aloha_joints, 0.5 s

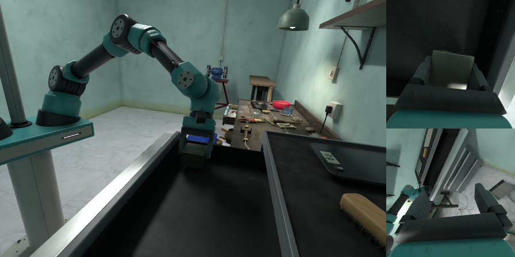R joints 16 -7 143 150 22 45, 439 -275 267, 90 8 -44, -24 -74 -63, 94. L joints -6 58 62 4 52 111, 803 141 50, 13 -40 -91, -95 -30 0, 70. Camera 1074 -344 329, -47 81 -34, 85 52 7
[-0.113, 1.005, 1.090, 0.067, 0.910, 1.930, 0.74, 0.287, -0.131, 2.496, 2.620, 0.377, 0.785, 1.00]

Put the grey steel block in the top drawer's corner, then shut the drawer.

[-0.096, 0.962, 1.191, 0.075, 0.852, 1.904, 0.64, 0.287, -0.131, 2.496, 2.619, 0.377, 0.786, 1.00]
